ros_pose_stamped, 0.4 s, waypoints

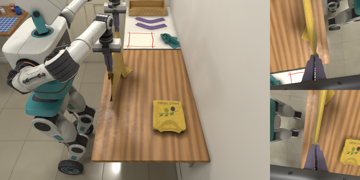R 378 -36 292, 0 0 -100, 100 4 0, 3. L 362 349 291, 0 0 -100, -100 -4 0, 3. Base. Camera 563 -787 956, -5 68 -74, 100 7 0
right_pose: {position: {x: 0.3776, y: -0.0358, z: 0.2918}, orientation: {x: 0.692, y: 0.722, z: 0.003, w: 0.000}}
right_gripper: {position: 0.0032}
left_pose: {position: {x: 0.3621, y: 0.3493, z: 0.2914}, orientation: {x: -0.722, y: 0.692, z: 0.000, w: 0.002}}
left_gripper: {position: 0.0034}
base: {forward: 0.0000, left: 0.0000, turn_left: 0.000}

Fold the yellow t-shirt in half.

right_pose: {position: {x: 0.3467, y: -0.0771, z: 0.3282}, orientation: {x: 0.695, y: 0.719, z: 0.000, w: 0.001}}
right_gripper: {position: 0.0000}
left_pose: {position: {x: 0.3352, y: 0.3080, z: 0.3278}, orientation: {x: -0.718, y: 0.696, z: 0.000, w: 0.001}}
left_gripper: {position: 0.0000}
